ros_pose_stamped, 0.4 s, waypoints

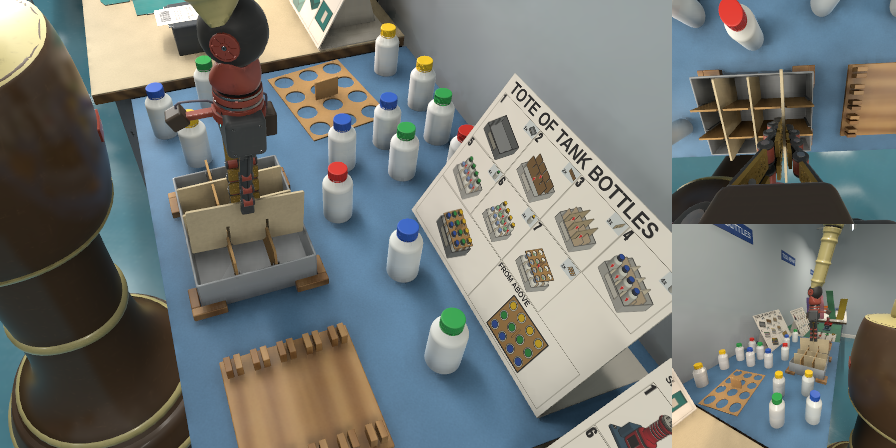R 394 -245 158, -7 0 -100, -2 -100 0, 3. Base. Camera 322 -855 777, 22 63 -75, 94 -34 0
pose: {position: {x: 0.3937, y: -0.2454, z: 0.1582}, orientation: {x: -0.999, y: 0.008, z: 0.035, w: 0.001}}
gripper: {position: 0.0031}
base: {forward: 0.0000, left: 0.0000, turn_left: 0.000}

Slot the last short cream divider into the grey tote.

pose: {position: {x: 0.3918, y: -0.2451, z: 0.1518}, orientation: {x: -1.000, y: 0.008, z: 0.019, w: 0.000}}
gripper: {position: 0.0000}
base: {forward: 0.0005, left: 0.0005, turn_left: 0.000}
